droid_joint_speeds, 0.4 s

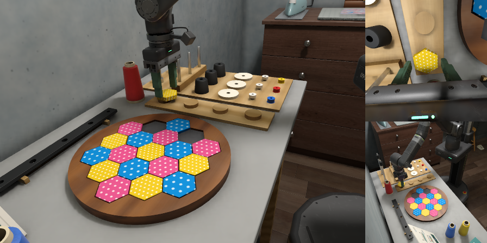R joints 0 64 62 0 55 24, 690 -60 48, 0 0 -100, 41 91 0, 64. Torso joints 508. Camera 556 608 334, 12 -85 -51, -99 -10 -7

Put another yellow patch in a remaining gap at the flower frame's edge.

[0.00, 0.02, 0.01, -0.02, -0.04, 0.03, 0.49, 0.000]
